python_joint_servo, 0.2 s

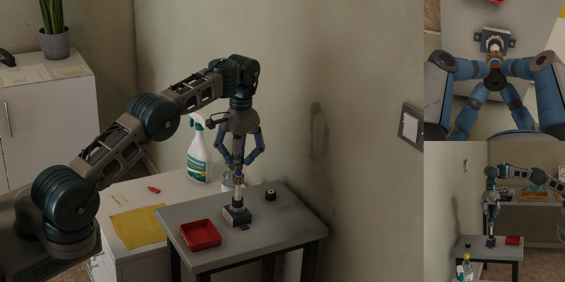R joints 100 -96 55 35 -8 90 -30, 552 -187 201, 0 0 -100, 82 57 0, 25, tips 0 -20 153, 23 0 156, 0 24 156, -22 0 155. Torso joints 554. Base. Camera -509 -1151 1028, 62 63 -47, 71 -70 1
arm.servo_j([1.747, -1.683, 0.965, 0.603, -0.141, 1.576, -0.531])
arm.gripper.move(0.025)
arm.move_thumb(0.000, -0.020, 0.153)
arm.move_index(0.023, 0.000, 0.156)
arm.move_middle(0.000, 0.024, 0.156)
arm.move_ring(-0.022, 0.000, 0.155)
torso.move(0.554)
base.move(0.000, 0.000, 0.000)

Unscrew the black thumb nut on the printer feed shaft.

arm.servo_j([1.739, -1.682, 0.953, 0.619, -0.116, 1.571, -0.087])
arm.gripper.move(0.022)
arm.move_thumb(0.000, -0.018, 0.152)
arm.move_index(0.023, 0.000, 0.155)
arm.move_middle(0.000, 0.023, 0.156)
arm.move_ring(-0.019, 0.000, 0.154)
